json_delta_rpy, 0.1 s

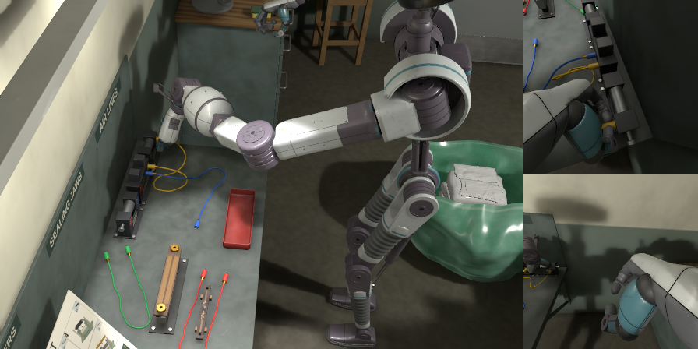R 518 -425 331, 11 43 -90, 97 -25 0, 11, tips 24 36 134, 26 81 135, 9 54 93. L 858 -51 63, 43 -42 -80, 9 -86 50, 0, tips 23 -44 133, 27 -73 137, 9 -56 78. Base. Camera 326 1558 1464, 7 -73 -68, -99 -14 5

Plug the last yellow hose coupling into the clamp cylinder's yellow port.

{"left": {"grip": 0.04, "thumb": {"thumb_x": 0.0, "thumb_y": 2.2, "thumb_z": 0.0}, "index": {"index_x": -0.8, "index_y": -2.3, "index_z": 0.6}}}
